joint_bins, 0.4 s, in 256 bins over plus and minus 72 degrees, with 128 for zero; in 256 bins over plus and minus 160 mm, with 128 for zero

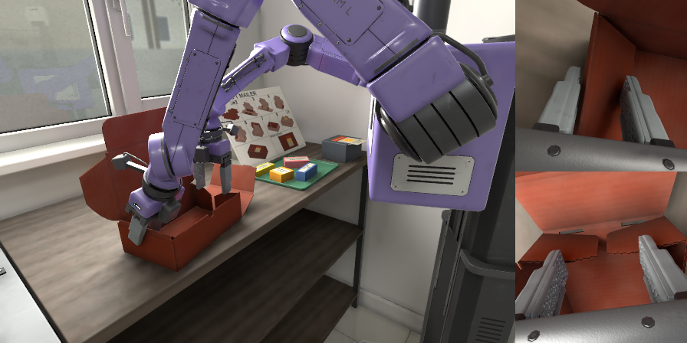R joints 114 7 57 85 -40 -76 5, 500 9 80, 1 0 -100, -99 16 -1, 70. L joints 142 -2 0 115 -60 9 -132, 557 217 61, 52 -11 -85, -18 -98 2, 40. Torso joints 717. Base. Camera 156 659 382, 30 -89 -35, -95 -31 -4

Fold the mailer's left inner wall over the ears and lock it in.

128 128 128 128 128 128 128 191 123 126 124 126 128 133 126 52 128 128 128 128
